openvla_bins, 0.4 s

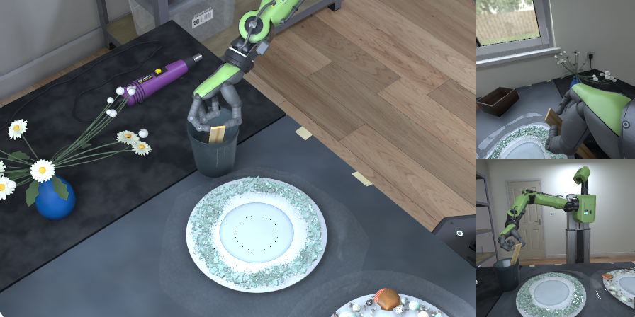R -41 -53 1598, 12 98 15, -99 13 -9, 14, tips 17 26 107, 17 66 108, 6 45 63, -10 43 56. Camera 1374, -1 -66 -76

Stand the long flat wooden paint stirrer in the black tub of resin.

128 129 129 129 128 131 0 128 128 128 128 128 128 128 128 128 128 128 128
